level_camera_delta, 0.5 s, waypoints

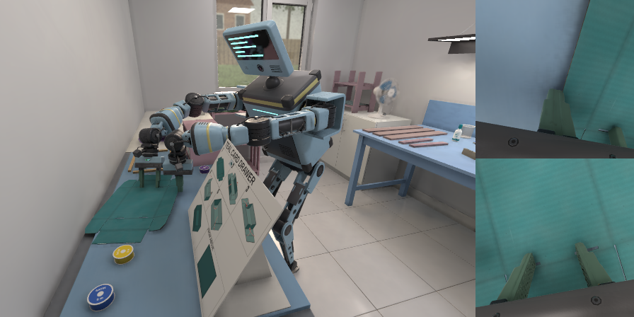R -374 482 870, -1 93 -38, -100 -1 1, 56. L -234 478 834, -1 100 0, -100 -1 -6, 0. Base. Camera 509, 0 38 92, 100 -1 0

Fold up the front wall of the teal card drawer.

R504519501502499497500 L471469499499501518501 B500500500
